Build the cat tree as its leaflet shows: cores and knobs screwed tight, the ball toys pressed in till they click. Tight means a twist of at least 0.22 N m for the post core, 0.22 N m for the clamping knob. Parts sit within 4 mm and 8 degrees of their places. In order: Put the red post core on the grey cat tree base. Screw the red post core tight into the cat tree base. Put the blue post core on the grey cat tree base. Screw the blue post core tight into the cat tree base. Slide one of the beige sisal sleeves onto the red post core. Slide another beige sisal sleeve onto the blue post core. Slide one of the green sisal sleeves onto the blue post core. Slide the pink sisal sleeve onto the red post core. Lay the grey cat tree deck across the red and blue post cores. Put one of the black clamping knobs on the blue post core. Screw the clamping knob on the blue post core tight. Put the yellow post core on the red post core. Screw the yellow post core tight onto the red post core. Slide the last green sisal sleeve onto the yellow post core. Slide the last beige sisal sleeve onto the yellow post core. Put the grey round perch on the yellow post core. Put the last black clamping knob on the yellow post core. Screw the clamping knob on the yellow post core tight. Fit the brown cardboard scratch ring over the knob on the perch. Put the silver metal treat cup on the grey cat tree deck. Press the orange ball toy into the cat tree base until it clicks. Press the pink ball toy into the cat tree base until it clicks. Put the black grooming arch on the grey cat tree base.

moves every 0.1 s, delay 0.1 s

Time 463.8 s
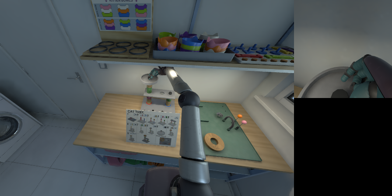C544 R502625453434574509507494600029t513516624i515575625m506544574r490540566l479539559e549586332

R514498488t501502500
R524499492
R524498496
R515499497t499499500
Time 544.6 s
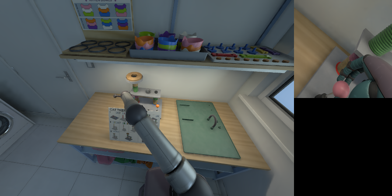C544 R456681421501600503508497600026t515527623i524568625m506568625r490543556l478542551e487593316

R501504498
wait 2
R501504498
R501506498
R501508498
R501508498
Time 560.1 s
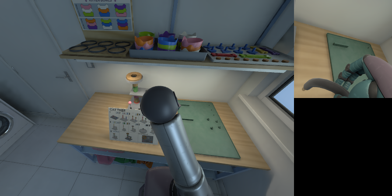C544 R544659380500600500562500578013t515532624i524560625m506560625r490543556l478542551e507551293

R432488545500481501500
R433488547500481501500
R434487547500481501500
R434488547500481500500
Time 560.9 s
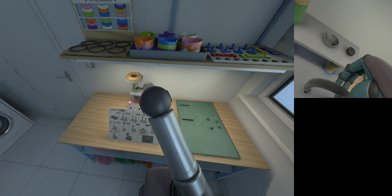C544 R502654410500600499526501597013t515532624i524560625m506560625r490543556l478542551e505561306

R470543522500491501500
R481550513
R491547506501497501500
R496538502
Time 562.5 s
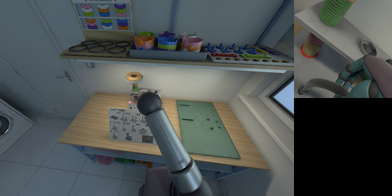C544 R491675417499600499515501599013t515532624i524560625m506560625r490543556l478542551e502575316

hold
R501502500
R501505501500501499500
R501508501
R501508501
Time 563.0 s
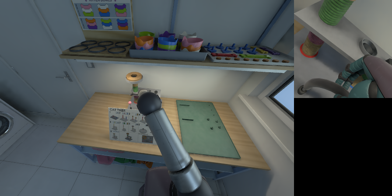C544 R492677418499600499516501599013t515532624i524560625m506560625r490543556l478542551e501576317

hold
hold
hold
hold
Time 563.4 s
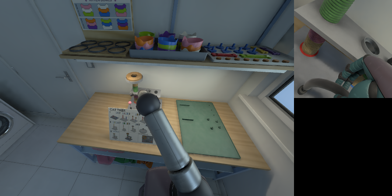C544 R492678418500600499516501599013t515532624i524560625m506560625r490543556l478542551e501577317

R501504499
R501509499
R501512499
R501511499t501512496i499493498m500494497
R501507499t500504499i500498499m500498499
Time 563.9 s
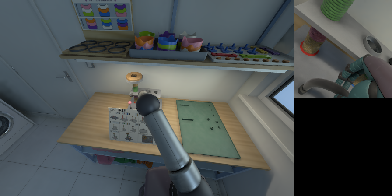C544 R492681418500600499516501599013t515532624i524560625m506560625r490543556l478542551e500579318

R501504498t500499500i500501500m500501500
Rt500497500i500503500m500503500
Rt500495500i500505500m500505500
Rt500493500i500509500m500509500r500498503l501498502
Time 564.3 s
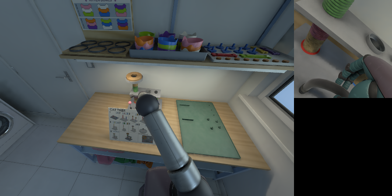C544 R492683418500600499516501599018t515529624i524562625m506562625r490543556l478542551e500580318

Rt500496500i500507500m500507500r500499503l500499503
Rm500504500r500498506l501498505
Rr500499504l500499503
hold
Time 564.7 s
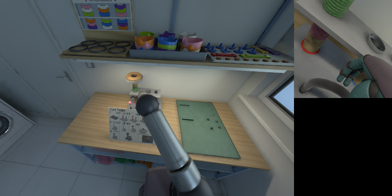C544 R492683418500600499516501599031t515524624i524569625m506570625r490541561l479540555e500580318

Rr500500502l500500502
Rr500500502
Rr500500502
Rr500500502l500500502
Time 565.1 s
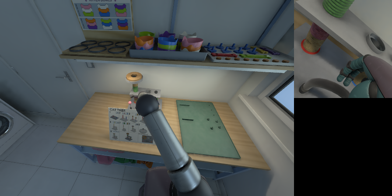C544 R492683418500600499516501599031t515524624i524570625m506570625r490541564l478540558e500580318

hold
hold
R501489498t500499500i500501500m500501500r500499501
R501477497t500494500i500506500m500506500
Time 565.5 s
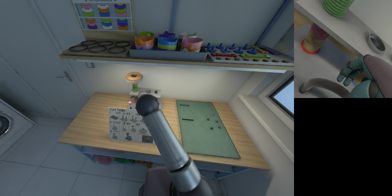C544 R492683418500600499516501599031t515524624i524570625m506570625r490541565l478540559e500580318

R504459493500498500500t500490500i500510500m500510500
R510446488500496500500
R526444479500491500500
R541449469500486500500
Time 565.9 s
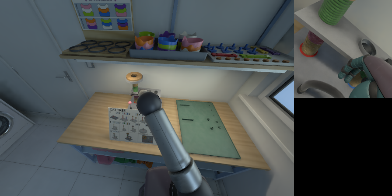C544 R493673417500600499514501599048t514516624i524578625m506578625r490540566l478540559e502573315

R554458462500481500500
R560464458500478500500
R560469458500478500500
R555472461501479500500
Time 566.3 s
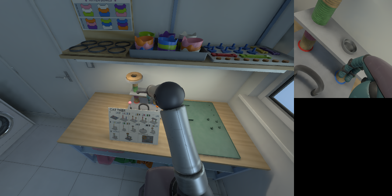C544 R507659407500600499498501600051t514514624i524580625m506580625r490540566l478540559e521556308

R545477468501483500500
R534483476501487500500
R521489485500492500500
hold
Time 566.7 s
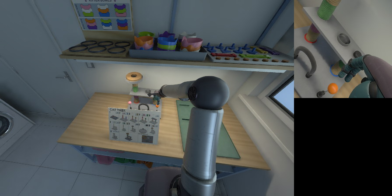C544 R522652396500600500477500597051t514514624i524580625m506580625r490540566l478540559e546547299

hold
hold
hold
hold
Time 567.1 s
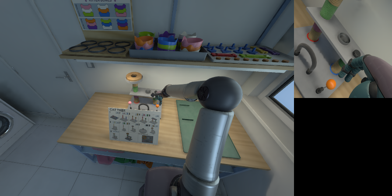C544 R524651394500600500474500597051t514514624i524580625m506580625r490540566l478540559e548547298

hold
hold
hold
hold
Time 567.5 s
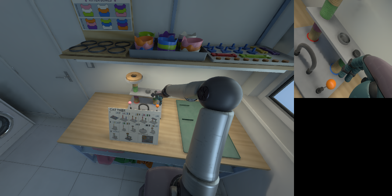C544 R524651394500600500474500597051t514514624i524580625m506580625r490540566l478540559e548547299

hold
hold
hold
hold
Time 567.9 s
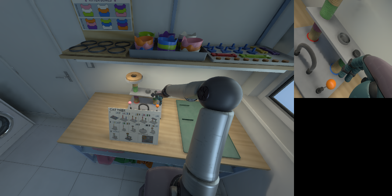C544 R524651395500600500474500597051t514514624i524580625m506580625r490540566l478540559e548547299

done
